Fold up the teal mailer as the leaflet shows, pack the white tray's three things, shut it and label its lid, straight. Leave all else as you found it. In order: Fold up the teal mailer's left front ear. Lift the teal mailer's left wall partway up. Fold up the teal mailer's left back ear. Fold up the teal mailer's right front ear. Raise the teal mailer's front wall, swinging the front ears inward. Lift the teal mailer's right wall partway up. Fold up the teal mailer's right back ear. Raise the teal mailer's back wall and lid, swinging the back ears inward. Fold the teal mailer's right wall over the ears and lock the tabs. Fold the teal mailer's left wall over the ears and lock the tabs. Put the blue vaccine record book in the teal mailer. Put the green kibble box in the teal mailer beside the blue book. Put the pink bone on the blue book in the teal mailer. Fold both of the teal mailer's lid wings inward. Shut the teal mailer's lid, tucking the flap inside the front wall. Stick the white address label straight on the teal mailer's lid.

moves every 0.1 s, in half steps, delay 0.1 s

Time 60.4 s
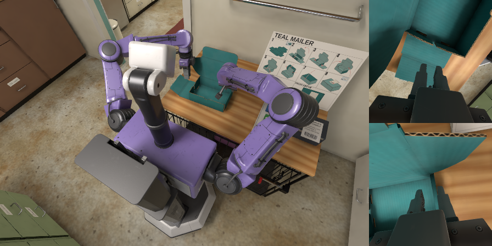C558 R549676412522590538588499452034e565594317 L491673437504599488483489402006e413612412

R432572502430498538506e490578609 L408516595463374487494
R460604495449498529500e500578587 L421540589463374487500
R483610493473500517500e505562557 L436566575463378489500
R494590492490500507500e508540530 L460598546469398491500
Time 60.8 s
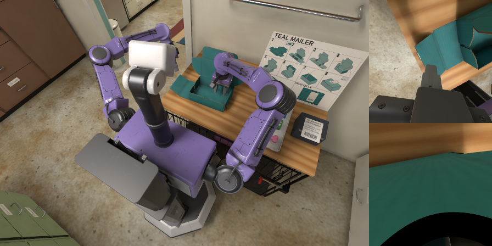C558 R538688413502600502588500453040e563606335 L475677453526594476553466422000e399617411

R500562496e506524517 L483610519477422493500
R499538498e503514510 L497586504488456497500
R500526500e501510506 L502542499496480500500
L502510499500496500500
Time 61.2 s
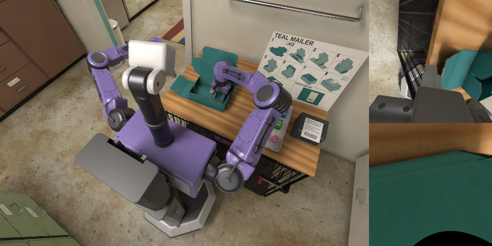C558 R538698412500600500588500453040e564612339 L472693458540589478579455458000e392625412

R501514497500500500500
hold
hold
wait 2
L518506491
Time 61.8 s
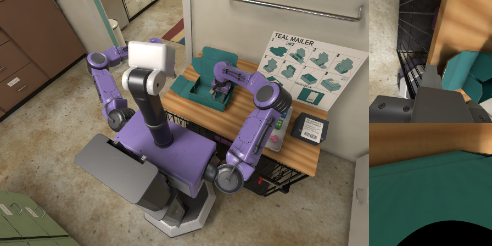C558 R538698412500600500588500453040e564612339 L472694457540589479579455459000e392625412

L536508483
L550488476498500496500
L550460476497500493500
L549440477493500486500
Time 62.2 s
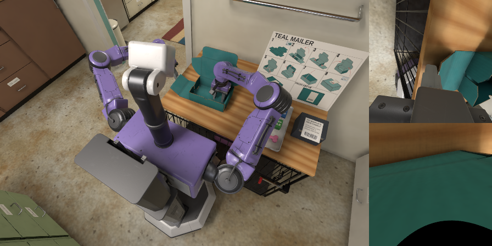C558 R538698412500600500588500453040e564612339 L478693454541589478579454459000e394624412

L549440477491500482526
L543454479486500476500
L541468483483500470540
L539490484481500465532
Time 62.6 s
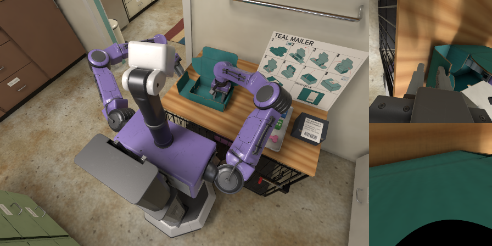C558 R538698412500600500588500453040e564612339 L486683450550582473573443462040e395622412

L541504483481500460511
L547516477484496461500
L550518476488494466500e486546509
L550514476497492479500
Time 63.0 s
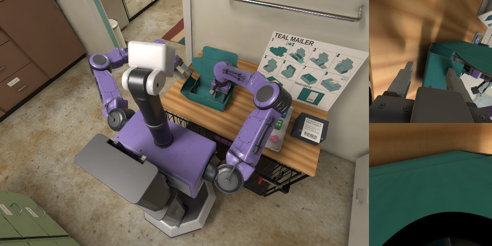C558 R538698412500600500588500453040e564612339 L493683446568565466557424470065e392629414

L543506479506492495491
L537492480512490507500
L534480479518488514486
L535478476523486520500
